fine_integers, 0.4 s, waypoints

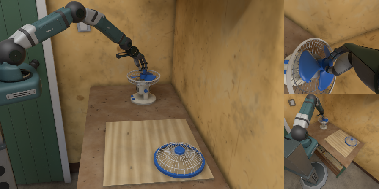R 793 135 204, 23 -26 -94, 83 56 5, 24, tips 15 28 124, 24 67 125, 6 67 125. Base. Camera -33 -1189 777, 47 77 -43, 85 -52 1
79275,13478,20398,13289,24716,-1749,2379,1485,2840,12366,2365,6695,12520,650,6742,12471,0,0,0

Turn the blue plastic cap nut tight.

79336,13204,20474,24963,20670,4425,799,1596,3951,12093,2268,6126,12332,650,6142,12271,-9,0,1
